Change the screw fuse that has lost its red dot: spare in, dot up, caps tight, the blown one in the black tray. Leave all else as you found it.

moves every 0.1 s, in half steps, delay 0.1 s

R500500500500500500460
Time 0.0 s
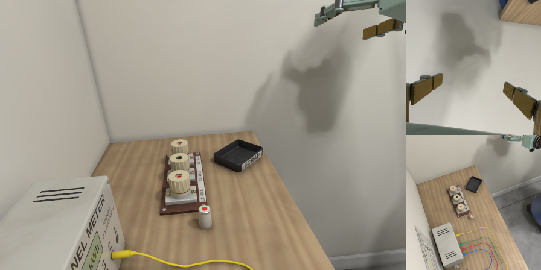C526 R602514457466536587407473475176e671373374

R487500494491502508460
R465502485481504517460
R441504473468508526460
R417506463460510531460
R403508455457510531460
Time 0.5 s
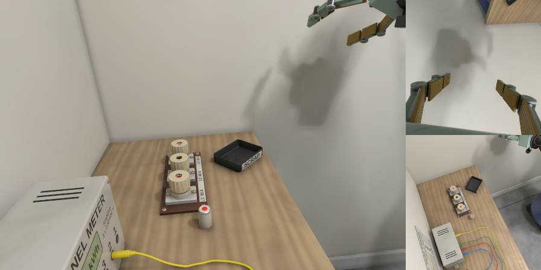C526 R592515453464545582412456486136e674372372

R397510454454510530460
R397510454452512530460
R397510454454514528471
R398510456455518524500
R402512457457518521500
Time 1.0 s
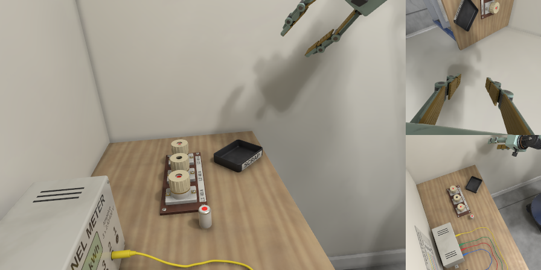C526 R565518441462566565427435522080e672372370

R406512459460518519500
R415512463464520516500
R417512465466520514500
R421514466467522511500
R420516467467524511500
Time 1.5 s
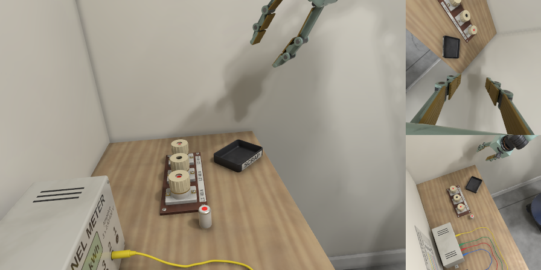C526 R539522429465581547447442562080e658379372

R415520465467528509500
R411522462465532508500
R402528457464536506500
R399534456464538504500
R401536455466540502500
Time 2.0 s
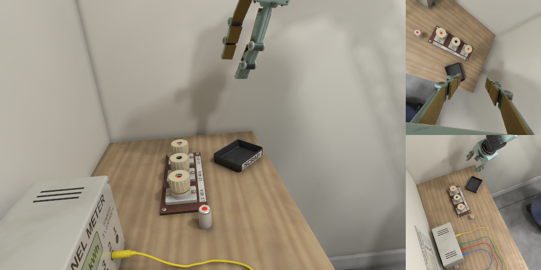C526 R516527419474591531472462588080e641388374

R404542457467542499500
R408546458471542497500
R413552462475542496500
R421558466477542496500
R435568472479542493500
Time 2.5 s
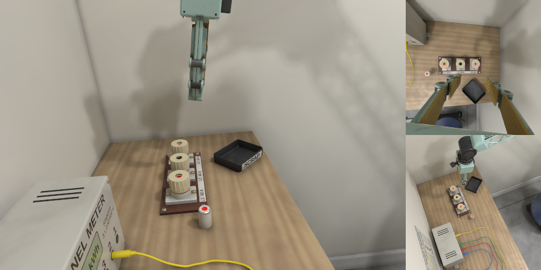C526 R489540407490599512515489598080e608418378

R445574477480542491500
R463572484482538491500
R483560493487534492500
R496544501491522497500
R500532500
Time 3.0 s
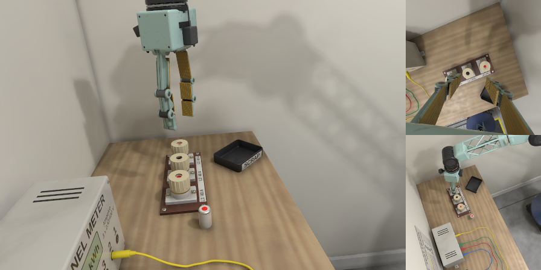C526 R481557403501600500546499589080e592442383

R502518500
R500508500
hold
hold
hold
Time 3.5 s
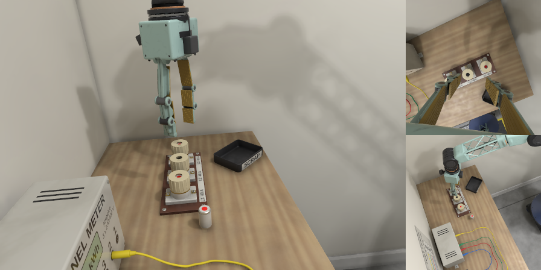C526 R481560403500600500546500589080e592442383

R499514496500500500484
R497528494
R494546491
R494556487500498500500
R495564485
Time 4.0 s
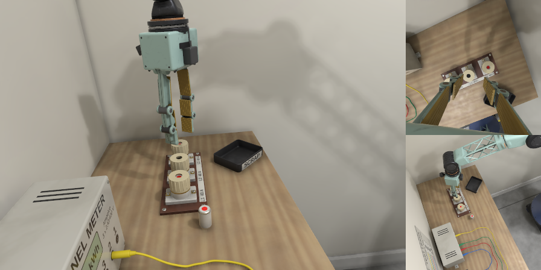C526 R480569401500600500545500589064e590446382

R494562487
R494554489500498502500
R496548488
R499534492
R499522494
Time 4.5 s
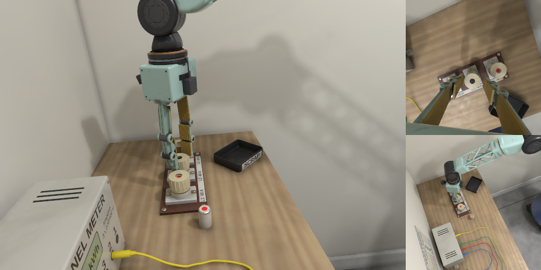C526 R479582398500600500544500590064e587452381

R497514496
R500508498
hold
hold
hold
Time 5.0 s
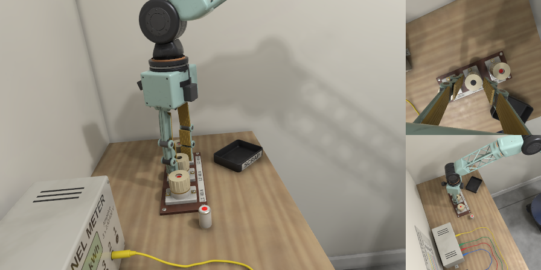C526 R479585397500600500544500590064e586453380

R500500500500500500471
hold
hold
hold
hold
hold
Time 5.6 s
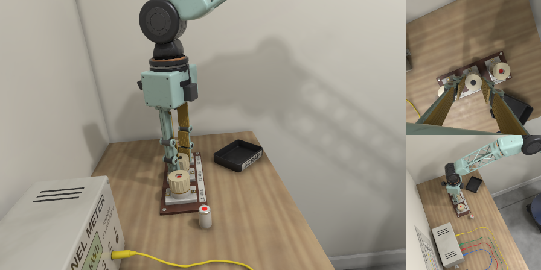C526 R479585397500600500544500590048e586453381

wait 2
R498500500500484500500
R500500500500466500500
R500500500500442500500
R500500500500424500500
R500500500500420500500
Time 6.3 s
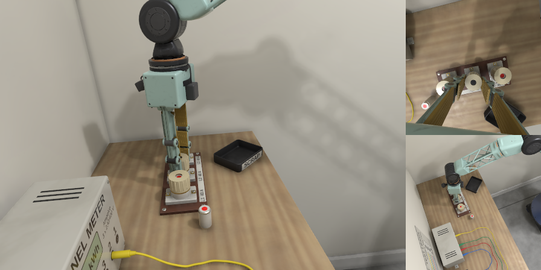C526 R479585397500600500521500598048e586453381

R500500500500420500500
R500500500500420500500
R500500500500420500500
R500500500500418500500
R500500500500420500500
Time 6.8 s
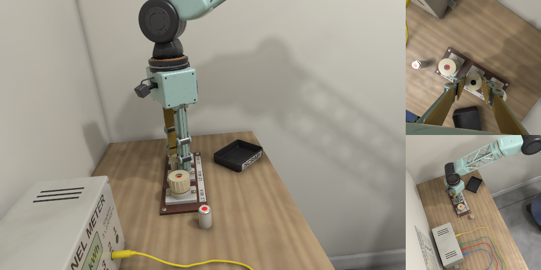C526 R479584397500600500447500585048e586453381

R500500500500420500500
R500500500500420500500
R500500500500420500500
R500500498500420500500
R500500498500420500500
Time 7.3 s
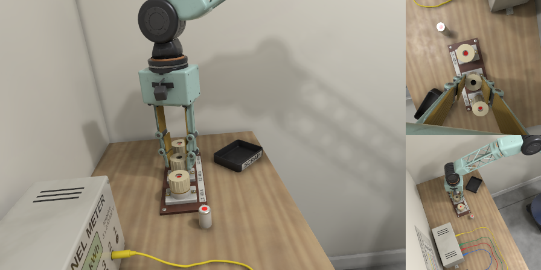C526 R478584398500600500403500524048e586453381

R500500498500420500500
R500500500500420500500
R500500498500420500500
R500500498500420500500
R500500498500420500500
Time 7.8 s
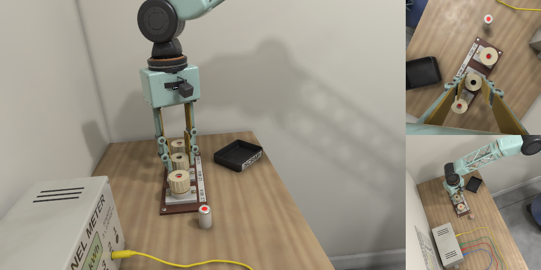C526 R478584397500600500418500442048e585454381

R500500498500420500500
R500500498500426500500
R500500498500454500500
R500500500500484500500
hold
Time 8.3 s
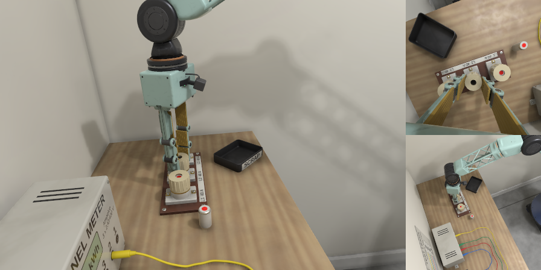C526 R478584397500600500463500407048e585454380

hold
R500500498500500500511
hold
hold
hold
R500500502500506500500
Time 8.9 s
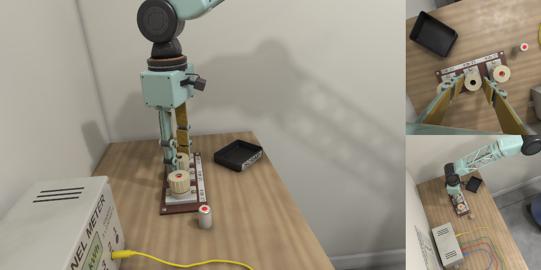C526 R478584397500600500465500406059e585454380

R500500502500534500500
R500500500500564500500
R500500500500578500500
R500500500500580500500
R500500500500580500500
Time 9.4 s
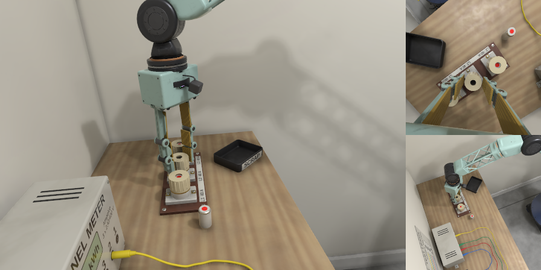C526 R478584397500600500430500428059e585454380

R502500500500580500500
R502500500500580500500
R500500500500578500500
R500500500500578500500
R500500500500580500500
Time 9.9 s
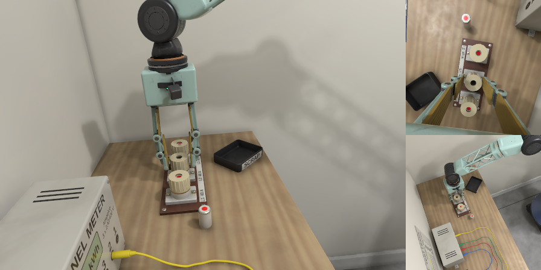C526 R478584397500600500400500497059e586453381

R500500500500580500500
R500500500500578500500
R500500500500578500500
R500498500500580500500
R500500500500580500500
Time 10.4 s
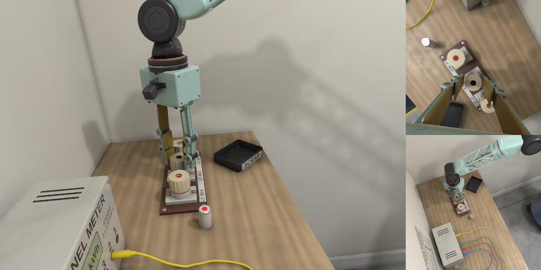C526 R478584397500600500426500567059e586453381

R502502500500578500500
R500500500500578500500
R500500500500580500500
R500500500500580500500
R500500500500578500500
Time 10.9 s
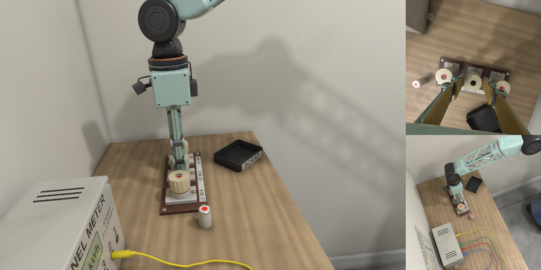C526 R478584397500600500493500600059e586453381

R500500500500578500500
R500500500500580500500
R500500498500580500500
R500500498500578500500
R500500500500578500500
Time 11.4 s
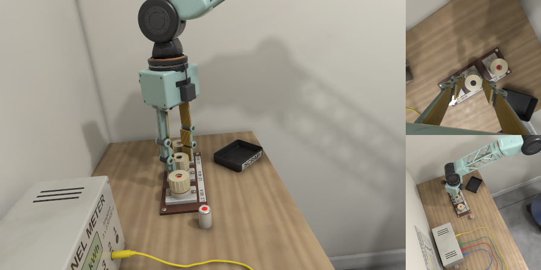C526 R478584397500600500564500577059e586453380

R500500502500580500500
R500500500500580500500
R500500500500580500500
R500500500500578500500
R500500500500578500500
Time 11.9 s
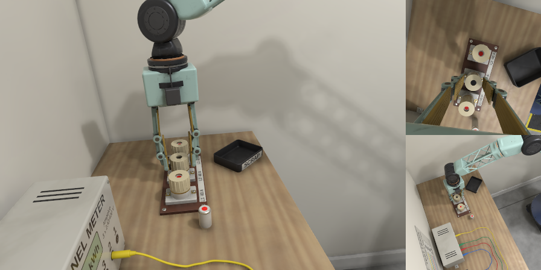C526 R478584397500600500599500511059e586453380

R500500500500580500500
R500500500500580500500
R500500500500580500500
R500500500500578502500
R500500500500578502500
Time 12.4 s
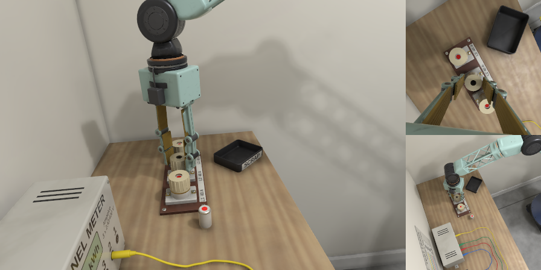C526 R478584397500600500574500433059e586453380

R500500500500578500500
R500502500500580500500
R500502500500570500500
R500498500500538500500
hold
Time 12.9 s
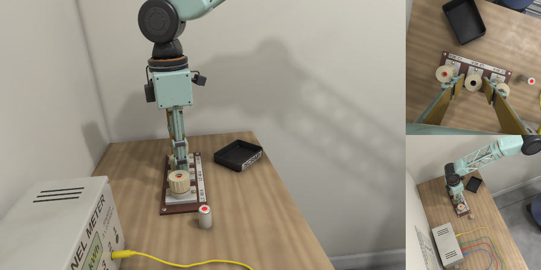C526 R478584397500600500518500402059e586453380

hold
R500500500500500500476
hold
hold
hold
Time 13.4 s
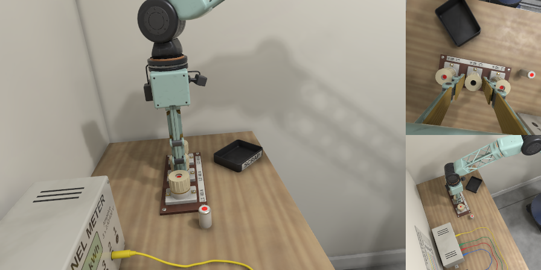C526 R478584397500600500513500401050e586453380

hold
hold
R500500500500488500500
R500500500500458500500
R500500500500432500500
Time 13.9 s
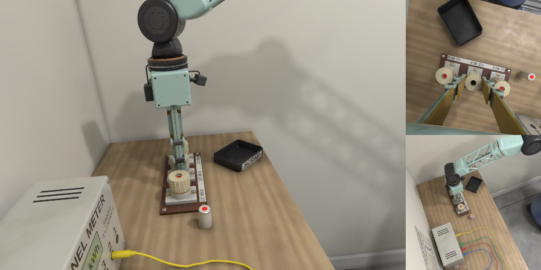C526 R478584397500600500527500404048e586453380

R500500500500422500500
R500500500500422500500
R500500500500420500500
R500500500500420500500
R500500500500422500500
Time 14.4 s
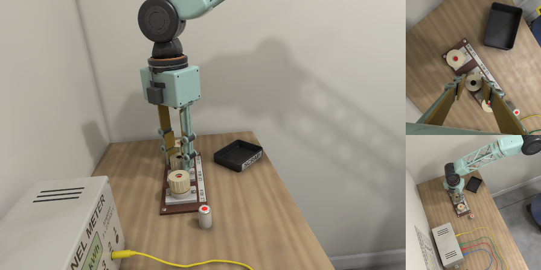C526 R478584397500600500586500449048e586453380

R500500500500420500500
R500500500500420500500
R500500500500422500500
R500500500500422500500
R500500500500420500500
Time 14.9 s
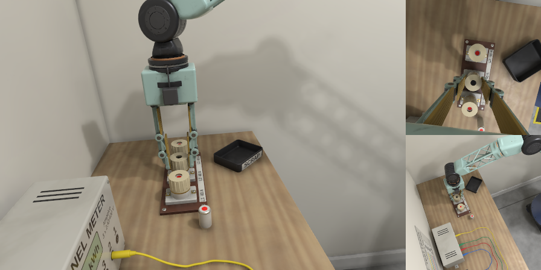C526 R478584397500600500599500515048e586453380

R500500500500420500500
R500500500500420500500
R500500500500420500500
R500500500500422500500
R500500500500422500500
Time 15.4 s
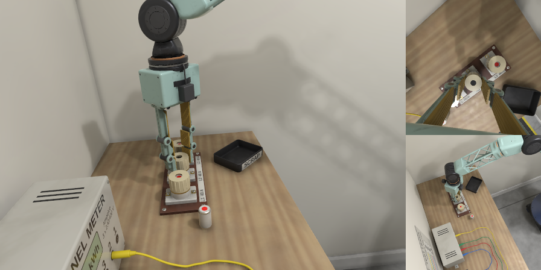C526 R478584397500600500561500579048e586453381

R500500500500420500500
R500500500500420500500
R500500500500422500500
R500500500500420500500
R500500500500420500500
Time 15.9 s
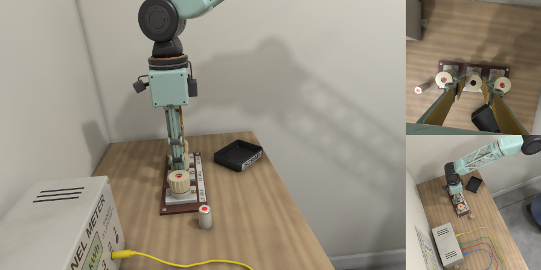C526 R478584397500600500481500598048e586453381

R500500500500422500500
R500500498500422500500
R500500498500420500500
R500500500500420500500
R500500500500420500500
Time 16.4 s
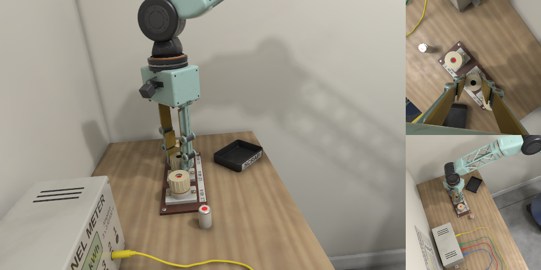C526 R478584397500600500419500558048e586453381

R500500500500420500500
R500500498500420500500
R500500498500420500500
R500500500500422500500
R500500500500422500500
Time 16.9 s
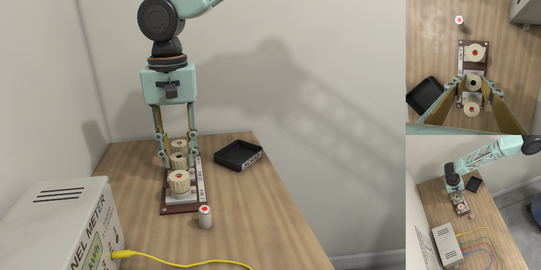C526 R478584397500600500401500486048e586453381

R500500500500420500500
R500500498500420500500
R500500498500420500500
R500500500500422500500
R500500500500422500500
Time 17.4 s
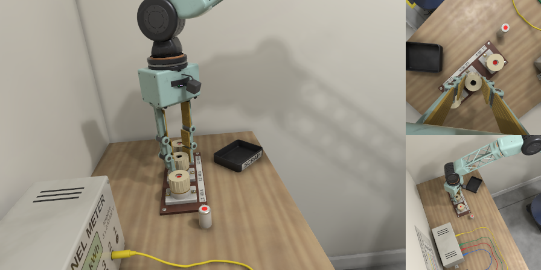C526 R478583397500600500439500421048e586453380

R500500500500436500500
R500500500500468500500
R500500500500492500500
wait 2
R500500500500500500511
hold
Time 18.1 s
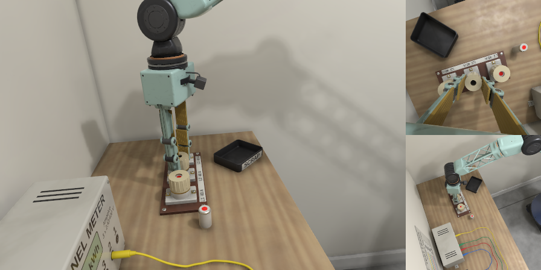C526 R478583397500600500464500407048e586453380

hold
hold
hold
hold
R500500500500516500500
R500500500500548500500
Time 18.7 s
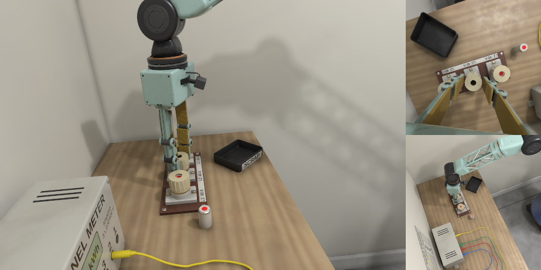C526 R478583397500600500463500407059e586453380

R500500500500572500500
R500500500500578500500
R500500500500578500500
R500500500500580500500
R500500500500580500500
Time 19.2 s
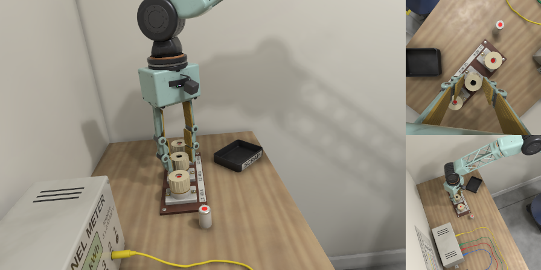C526 R478583397500600500417500445059e586453380

R500500500500580500500
R500500500500578500500
R500500500500578500500
R500500500500580500500
R500500500500580500500
